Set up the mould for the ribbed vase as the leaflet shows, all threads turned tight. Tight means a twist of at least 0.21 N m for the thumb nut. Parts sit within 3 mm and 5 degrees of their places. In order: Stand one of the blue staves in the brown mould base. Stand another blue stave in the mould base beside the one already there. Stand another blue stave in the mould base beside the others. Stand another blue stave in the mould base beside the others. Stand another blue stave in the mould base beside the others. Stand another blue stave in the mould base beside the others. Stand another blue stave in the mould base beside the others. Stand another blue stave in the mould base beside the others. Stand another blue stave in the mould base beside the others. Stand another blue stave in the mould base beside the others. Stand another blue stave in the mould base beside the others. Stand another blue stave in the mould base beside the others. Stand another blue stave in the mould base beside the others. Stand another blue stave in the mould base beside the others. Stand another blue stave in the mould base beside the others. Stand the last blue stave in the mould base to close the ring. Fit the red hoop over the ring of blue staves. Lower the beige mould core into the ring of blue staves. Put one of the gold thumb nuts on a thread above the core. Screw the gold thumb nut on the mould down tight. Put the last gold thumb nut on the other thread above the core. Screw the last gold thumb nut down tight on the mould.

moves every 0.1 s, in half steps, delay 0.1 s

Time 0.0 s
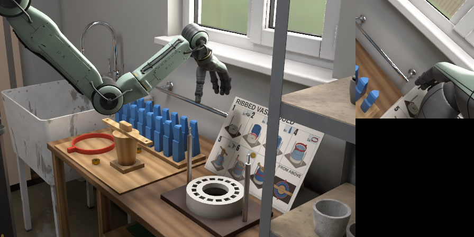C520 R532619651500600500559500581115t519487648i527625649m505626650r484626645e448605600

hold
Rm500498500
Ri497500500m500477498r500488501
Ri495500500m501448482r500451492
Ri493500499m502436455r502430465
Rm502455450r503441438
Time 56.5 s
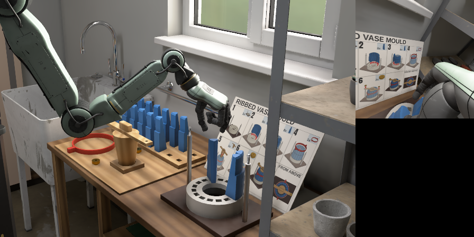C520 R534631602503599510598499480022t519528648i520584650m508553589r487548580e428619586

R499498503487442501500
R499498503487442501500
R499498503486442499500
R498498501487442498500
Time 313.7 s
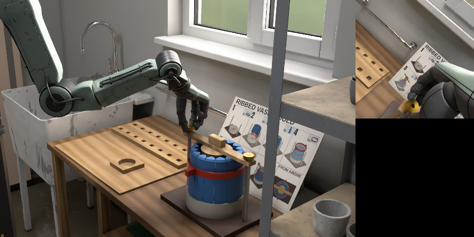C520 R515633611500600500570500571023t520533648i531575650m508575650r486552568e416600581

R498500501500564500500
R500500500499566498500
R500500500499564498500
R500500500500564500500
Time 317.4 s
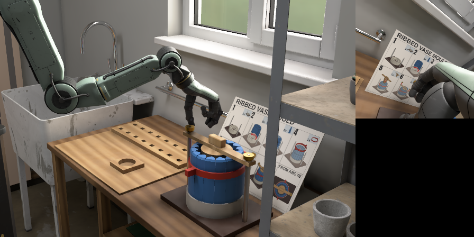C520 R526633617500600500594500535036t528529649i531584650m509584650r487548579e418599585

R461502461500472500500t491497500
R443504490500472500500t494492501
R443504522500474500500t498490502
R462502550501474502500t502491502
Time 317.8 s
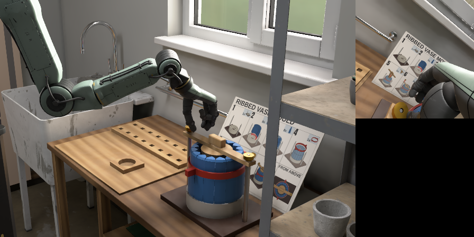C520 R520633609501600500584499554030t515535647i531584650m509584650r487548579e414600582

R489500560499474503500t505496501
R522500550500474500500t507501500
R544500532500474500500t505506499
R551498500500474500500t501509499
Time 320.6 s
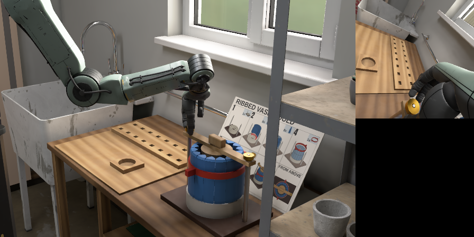C520 R515634611500600500494500600036t519529649i531584650m509584650r487548579e437591580

R478498518
R463500529
R470500543
R492500553t500504499
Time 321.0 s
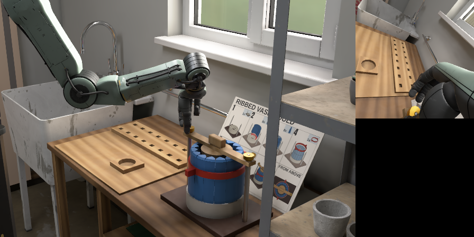C520 R511634614500600500495500600039t519525649i531584650m509584650r487548579e433594581

R525500546t499506499
R544498532
R538486517t495503499
R515476498t495500500
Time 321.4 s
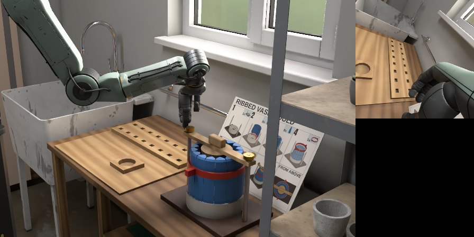C520 R513634624500600500495500600033t523531648i531584650m509584650r487548579e436592585

R498480450t499498500
R492494412
R494516431
R500530472
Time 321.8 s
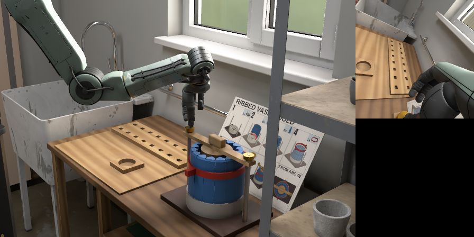C520 R515630614500600501495500600034t519530648i531584650m509584650r487548579e437591581

R501524495
hold
hold
hold
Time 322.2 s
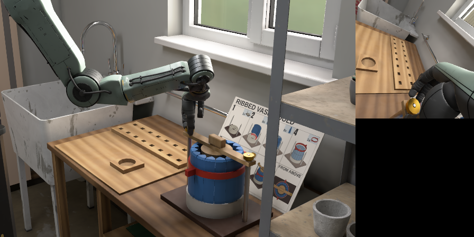C520 R515635611500600501495499600035t519529648i531584650m509584650r487548579e436592580

hold
hold
R503500501
R503500501
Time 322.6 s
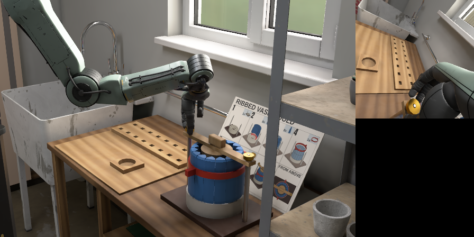C520 R514634610500600500494500600035t519529648i531584650m509584650r487548579e436592580

hold
hold
Rt501500501i500497500m500497500
R500502500t501504501i500494500m500494500
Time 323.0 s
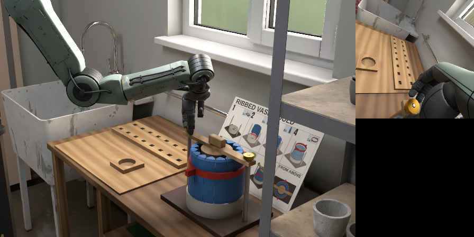C520 R515634610500600500494500600035t519529648i531584650m509584650r487548579e437591580

Ri500494499
R498500501t500506500i500494500m500494500
Rt500506500i500494500m500498500
Rt500501499
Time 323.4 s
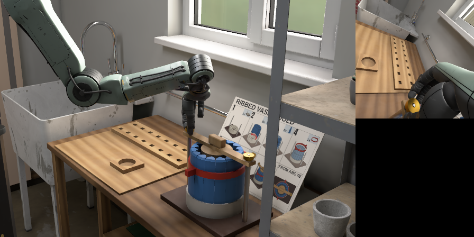C520 R515635611500600500495500600026t520533649i531578650m509578651r487548579e437592580

Rt501509498i499497499m499494498
Rt502525492i498490496m499487494r500500497
Rt503532489i497486495m499484493r500500496
R500498500500506500500t503530489
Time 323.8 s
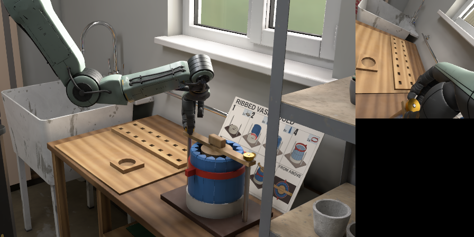C520 R515635611500600500494500600022t520535649i531575650m508577650r487548578e437592580

R500498500500538500500r500500497
R500498500500574500500r500500497
R500498500500584500500t502531489i498485495m499484493r500500497
R500498500499582498500t503536486i498482494m499481492r500501497
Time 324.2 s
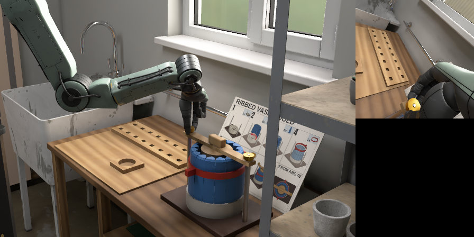C520 R514635611499600500531500595021t520536648i531575650m508577650r487548574e429595580

R500498500499576498500t504539483i497480492m499479490r500501497
R502498499500572500500t505540483i497481493r500501497
R502498499500570500500r500501497
R499498498499568498500
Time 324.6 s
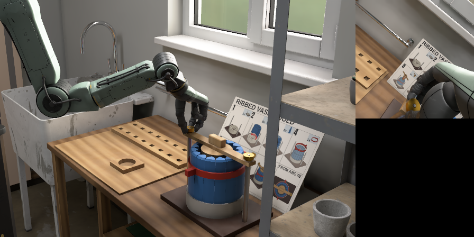C520 R514635611499600500578500563020t518536649i532574650m509577650r486550570e413601581

R499498498499564498500
R501498497500556500500t509540483i496484494m498477490r500502499
R501498495500532500500t513540483m497475489
R502500492498512501500
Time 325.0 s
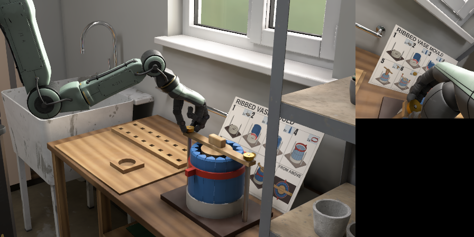C520 R514634612501600501597499525019t511537648i531570649m511580651r486551568e405602583

Rt517540483m496473488
hold
Rt512527491i497491496m499484493
R501498495t499506498i499496498m502498499
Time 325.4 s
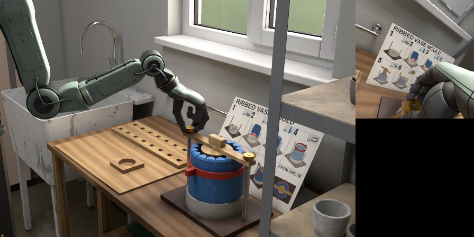C520 R514635611501600501597499523018t515537648i532573650m506576650r486552567e405602583

R502498496t495499500i499498500m503504501
R502498496m502504501
Rt496500499i499498499
Rt498500499i499499499m501503500
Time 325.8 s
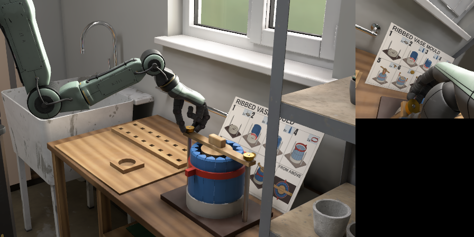C520 R515634611501600500598499522024t512534648i532574650m509581651r486552567e405602583

R500496496t499497499i499501499m501504500
R500484496t503493500i499507499m500506499r500498504
R498472497t506491501i499512500m499507499r500497507
R497466499t507492501i499515500m498507499r500497508
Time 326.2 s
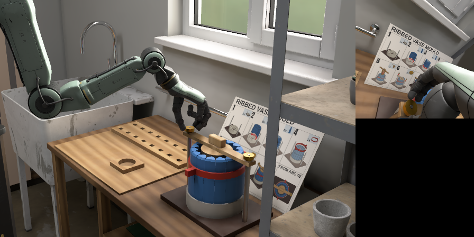C520 R515632610501600500598499522034t512529648i531579649m510586651r487551570e406602583

R493466500i499508500m499503499r500499507
R482464497t503498500i500502500m499500499r500499505
R467466492t502498500i500499500m500499500r500500503
R446472488t501495500i500503500m500504500
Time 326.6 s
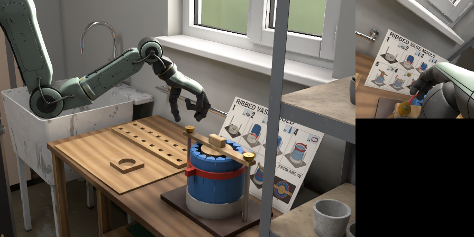C520 R512623610501600500598499522047t518523649i531590649m508590650r487548578e407602583

R429478482t501492500i500507500m500507500r500500501
R416480480t500490500i500510500m500510500
R416482480
R427486483
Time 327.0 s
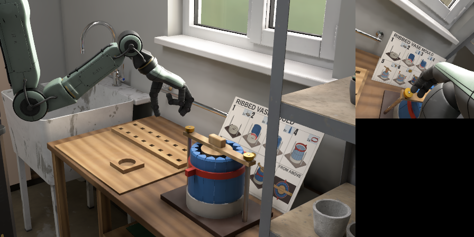C520 R496618606501600500598499522065t519514649i531598650m508598650r487548580e395604581

R441488486
R456492489
R473496493
R487498498
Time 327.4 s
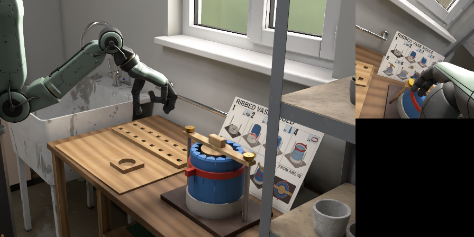C520 R484616603501600500598499522069t519512649i531600649m509601650r487548580e383604579

R497500499
hold
hold
R511502503500488500500t500505500i500497500m500498500
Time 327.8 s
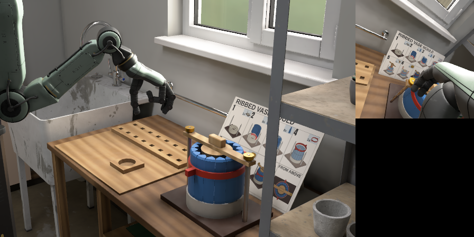C520 R483616603500600500598500522069t519512649i531600649m509601650r487548580e382604579

R522506506500476500500t500508500i500494500m500494500
R535510507500464500500t500511500i500491500m500491500
R544514511500454500500t500510500i500490500m500489500
R552514513500448500500t500503500i500496500m500495500
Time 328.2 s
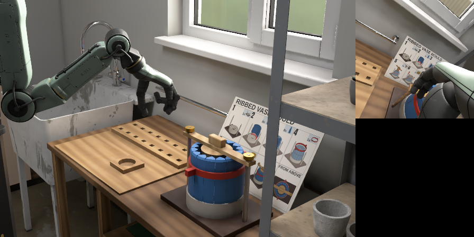C520 R488617604500600500590500543053t519521649i531592650m508593650r487548580e388604580

R556516513502442499500t500502500i500496500m500495500
R559516514502440499500t501502499i500499500m500498499
R559516514500440500500t501515497i499492499m499492498r500500498
R556516513500442500500t500501500i500499500m500499500r500500501
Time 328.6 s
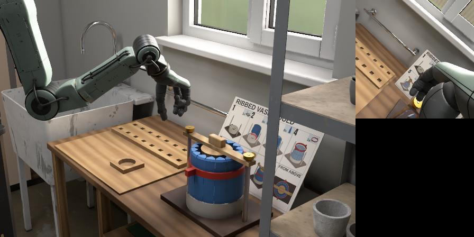C520 R501621607500600500563500577042t520526648i531588649m508587649r487548580e406602580

R554518512502446499500t500507500i500496500m500496500r500500499
R546518510502454499500t500493502i500503501m500503501r500500501
R536518509500462500500
R523522507500474500500
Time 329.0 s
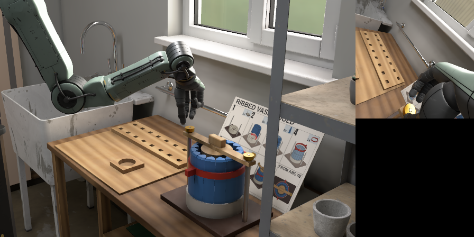C520 R512625610500600500529500596037t520529648i530585650m508585649r487548579e425597579

R512524505499486498500
R503516501
R500506500
R500500500
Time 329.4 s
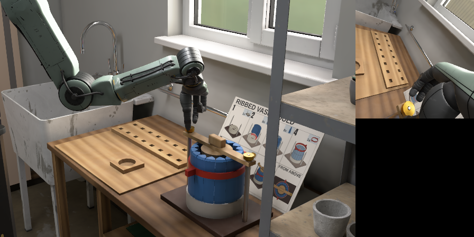C520 R515629610500600500519500598042t520526649i530587650m508586649r487548580e431594580

hold
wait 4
R498500501
hold
hold
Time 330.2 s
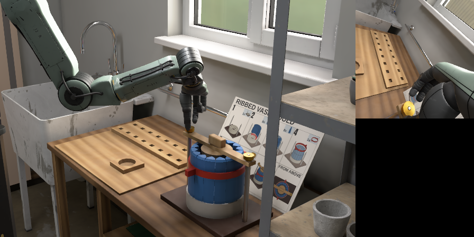C520 R515629611500600500520500598042t520526649i530587650m508586649r487548580e431595580

hold
R500510500
R500520500t500504500i500498500m500499500
R500522500t500507500i500495500m500496500
R500520500
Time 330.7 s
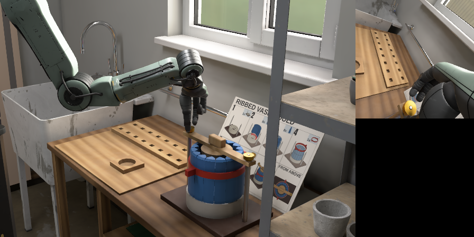C520 R515632611500600500520500598041t520526649i530586650m508586649r487548580e430595580

Rt500506500i500495500m500496501
Rt500505500i500495500m500496500
R500500500t499500500i500495500m500495500
Ri500495500m500495500
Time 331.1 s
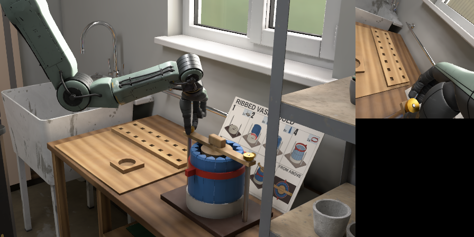C520 R515634611500600500520500598028t520533649i530580650m508581650r487548580e430595580

Ri500498500m500495500
Rt500509498i500497499m500497499
Rt502525493i499490497m500492496r500500497
R499500498t504538485i498483494m499485493r500500496
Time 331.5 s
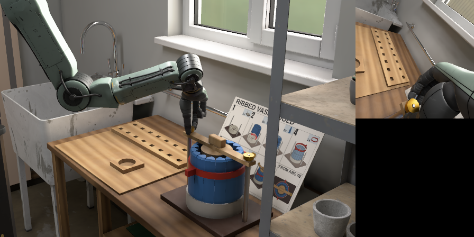C520 R515634611500600500520500598025t520533649i530577650m508577650r487548580e430595580

Rt504541483i497481493m499482492
Rt504540483i497480493m499481492r500500496
Rm499481491
R501498502500506500500r500500497
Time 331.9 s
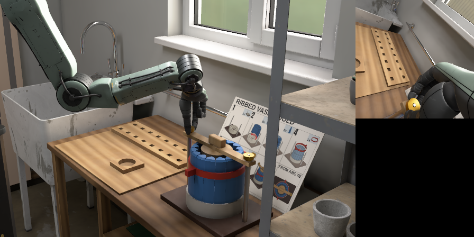C520 R515635610500600500520500598021t520536648i531576650m508577649r487548575e429595580

R501498502500534500500r500501497
R501500502500566500500
R500498500500580500500r500501497
R501498502501578497500
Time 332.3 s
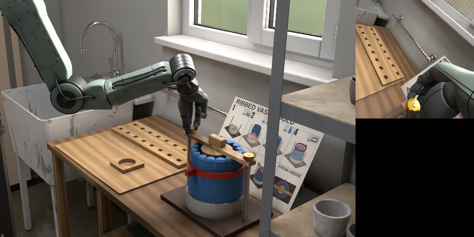C520 R514635611499600500544500590019t516537648i532574650m506576649r487549571e423598580

R503498501501572497500t513538484r500501497
R503498498499554498500
R505498497499526498500t517539483m501480491r500502499
hold
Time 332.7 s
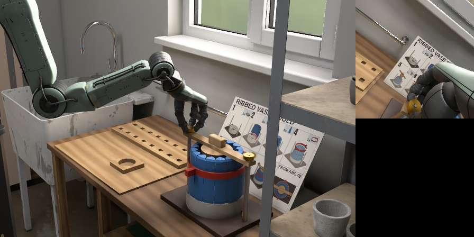C520 R514635611500600501582500557017t510538647i532572649m507577649r487550568e410601582

Rt519539483m500480491r500501500
R503498498500502500500
hold
Rt520539483i495483493
Rt511521494i497491497m499489496
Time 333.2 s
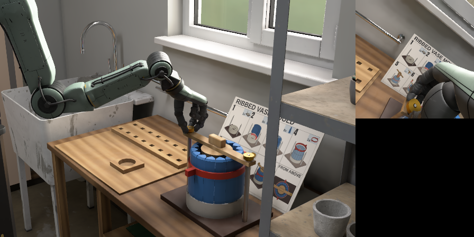C520 R514635611500600501584499555018t512538648i532572649m508577649r487552568e409602582

R503496498t499500500i500499500m500499500
Rt499500500i500501500m501500500
Rt500499500m501500500
R502498496i499501499m500501499
Rt501500499
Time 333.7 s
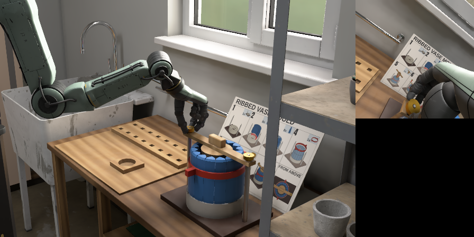C520 R514634611500600501584499554023t511535648i533574650m509579650r487552568e409602582

Rt501496499i500504499m500505499r500500501
Rt505491500i499509500m500508501r500498505
R499492498t507489501i499513501m500511501r500497508
R500480500i498511501r500497508
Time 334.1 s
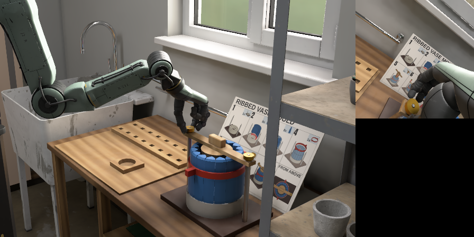C520 R515634611500600501584499554036t514529648i532582649m509585649r487550571e409602582

R498470501i499505500r500499506
R497466499t502499500i499500500m499500500r500500504
R492464498498502501500m499498500
R479464496498504501500
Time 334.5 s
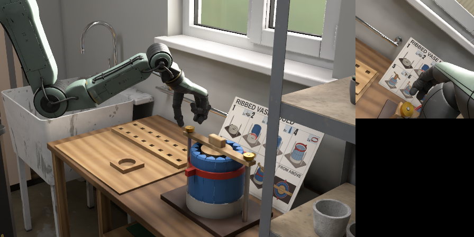C520 R514627610501600500584499554047t519523648i531589650m508591650r487548579e411601582

R460466491500506500500t500496500i500504500m500503500
R440472484500508500500t500493500i500508500m500507500
R423478480501512502500t500490500i500511500m500510500
R413480479501514502500t500492500i500508500m500508500
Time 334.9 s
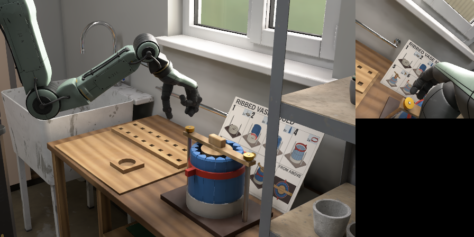C520 R504620608501600500587499549057t519519648i531594650m508594650r487549579e405602581

R419484480498512501500
R430486483498510501500
R446490488499508503500
R462494490499506503500
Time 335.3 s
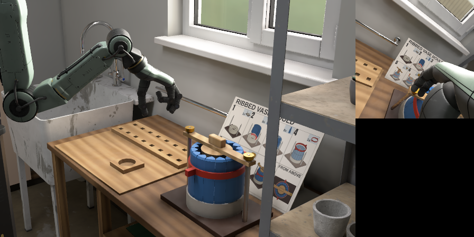C520 R487616604501600500591499541069t519512648i531600650m508601650r487549579e389604580

R478496494
R492498498
hold
hold
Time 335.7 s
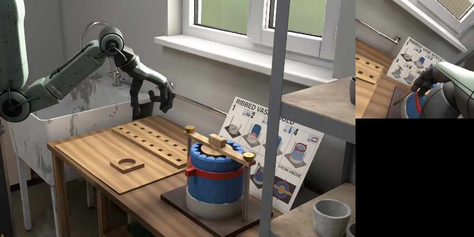C520 R483616603500600500592500539069t519512648i531600650m508601650r487549579e384604579

hold
hold
hold
hold
